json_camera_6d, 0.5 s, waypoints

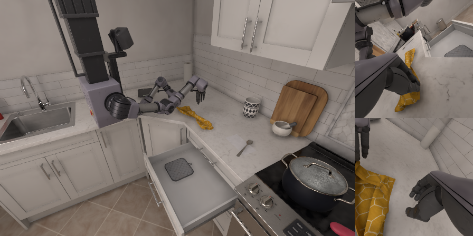R 178 -139 1438, 3 84 54, 3 -54 84, 26, tips 15 26 125, 22 67 126, 5 67 125, -13 68 121, -33 69 109. L -26 -118 1480, 26 87 42, -61 -19 77, 0, tips 14 -39 126, 20 -46 124, 5 -50 127, -11 -47 122, -28 -48 109. Base. Camera 1052, -3 -84 -53
{"right": {"position": [0.178, -0.139, 1.438], "rotation": [-0.999, 0.009, 0.040, 0.029, -0.537, 0.843], "gripper": 0.026, "thumb": [0.015, 0.026, 0.125], "index": [0.022, 0.067, 0.126], "middle": [0.005, 0.067, 0.125], "ring": [-0.013, 0.068, 0.121], "little": [-0.033, 0.069, 0.109]}, "left": {"position": [-0.026, -0.118, 1.480], "rotation": [-0.750, 0.457, -0.478, -0.609, -0.193, 0.770], "gripper": 0.000, "thumb": [0.014, -0.039, 0.126], "index": [0.020, -0.046, 0.124], "middle": [0.005, -0.050, 0.127], "ring": [-0.011, -0.047, 0.122], "little": [-0.028, -0.048, 0.109]}, "base": [0.000, 0.000, 0.000]}

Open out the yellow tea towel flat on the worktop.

{"right": {"position": [0.113, -0.128, 1.504], "rotation": [-0.995, 0.075, -0.070, -0.100, -0.529, 0.843], "gripper": 0.026, "thumb": [0.015, 0.027, 0.124], "index": [0.022, 0.067, 0.126], "middle": [0.005, 0.068, 0.125], "ring": [-0.013, 0.069, 0.121], "little": [-0.033, 0.068, 0.109]}, "left": {"position": [-0.026, -0.119, 1.480], "rotation": [-0.750, 0.458, -0.478, -0.609, -0.192, 0.770], "gripper": 0.000, "thumb": [0.016, -0.055, 0.121], "index": [0.020, -0.042, 0.122], "middle": [0.005, -0.044, 0.124], "ring": [-0.011, -0.047, 0.122], "little": [-0.028, -0.049, 0.109]}, "base": [0.000, 0.000, 0.000]}
